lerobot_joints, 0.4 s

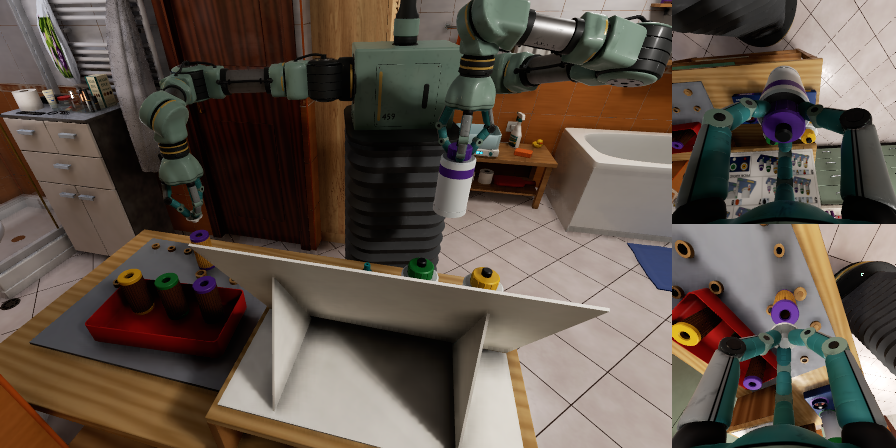R joints 92 96 -95 109 -125 107 54, 311 -551 189, 0 0 -100, -26 97 0, 10, tips 0 -12 146, 12 7 146, -11 6 146. L joints 104 25 -76 121 -112 124 157, 355 71 353, 0 0 -100, -19 98 0, 38, tips 0 26 144, 23 -12 145, -26 -13 145. Torso joints 435. Base. Camera 1042 -192 626, -83 0 -55, 1 100 -2
{"right_j1.pos": 92.4, "right_j2.pos": 96.0, "right_j3.pos": -94.5, "right_j4.pos": 109.4, "right_j5.pos": -125.3, "right_j6.pos": 107.0, "right_j7.pos": 54.2, "right_grip.pos": 7, "right_thumb_x.pos": 0.0, "right_thumb_y.pos": -12.3, "right_thumb_z.pos": 146.2, "right_index_x.pos": 12.1, "right_index_y.pos": 7.2, "right_index_z.pos": 146.2, "right_middle_x.pos": -10.9, "right_middle_y.pos": 6.2, "right_middle_z.pos": 146.2, "left_j1.pos": 104.2, "left_j2.pos": 25.2, "left_j3.pos": -75.8, "left_j4.pos": 121.3, "left_j5.pos": -111.6, "left_j6.pos": 124.4, "left_j7.pos": 157.1, "left_grip.pos": 26, "left_thumb_x.pos": 0.0, "left_thumb_y.pos": 25.5, "left_thumb_z.pos": 143.8, "left_index_x.pos": 22.5, "left_index_y.pos": -11.8, "left_index_z.pos": 144.6, "left_middle_x.pos": -26.2, "left_middle_y.pos": -13.1, "left_middle_z.pos": 144.9, "t1.pos": 434.7, "forward.pos": 0.0, "left.pos": 0.0, "turn_left.pos": 0.0}

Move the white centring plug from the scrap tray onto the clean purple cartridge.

{"right_j1.pos": 93.5, "right_j2.pos": 96.8, "right_j3.pos": -95.4, "right_j4.pos": 109.7, "right_j5.pos": -125.7, "right_j6.pos": 107.6, "right_j7.pos": 53.4, "right_grip.pos": 0, "right_thumb_x.pos": 0.0, "right_thumb_y.pos": 3.2, "right_thumb_z.pos": 137.8, "right_index_x.pos": -7.7, "right_index_y.pos": -4.1, "right_index_z.pos": 133.7, "right_middle_x.pos": 9.3, "right_middle_y.pos": -5.4, "right_middle_z.pos": 133.0, "left_j1.pos": 104.4, "left_j2.pos": 25.2, "left_j3.pos": -75.8, "left_j4.pos": 121.3, "left_j5.pos": -111.5, "left_j6.pos": 124.5, "left_j7.pos": 157.0, "left_grip.pos": 16, "left_thumb_x.pos": -1.0, "left_thumb_y.pos": 0.5, "left_thumb_z.pos": 131.5, "left_index_x.pos": -12.5, "left_index_y.pos": 3.2, "left_index_z.pos": 121.6, "left_middle_x.pos": 17.4, "left_middle_y.pos": 8.2, "left_middle_z.pos": 110.0, "t1.pos": 434.4, "forward.pos": 0.0, "left.pos": -0.1, "turn_left.pos": 0.0}
